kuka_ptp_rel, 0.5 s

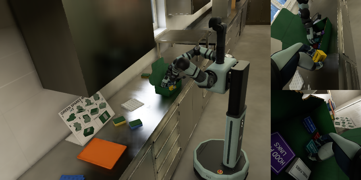R joints 103 9 55 72 19 -25 -105, 563 54 919, 21 2 -98, -6 100 1, 31, tips 13 17 105, 18 61 105, 3 60 105, -10 59 102. L joints 169 43 13 142 21 -1 -47, 384 188 1031, -1 1 -100, -82 57 1, 23, tips 13 -21 104, 18 -58 105, 3 -56 105, -10 -55 102. Torso joints 742. Base. Camera -569 1589 1975, 62 -61 -48, -75 -65 -14

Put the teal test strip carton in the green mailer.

R: GRIP(32.7)
R: SET_thumb({thumb_x 0.0, thumb_y -14.9, thumb_z 2.9})
R: SET_index({index_x 0.1, index_y 7.8, index_z 1.7})
R: SET_middle({middle_x -0.3, middle_y 4.4, middle_z 0.7})
R: SET_ring({ring_x 0.0, ring_y 2.4, ring_z 0.4})
L: GRIP(8.1)
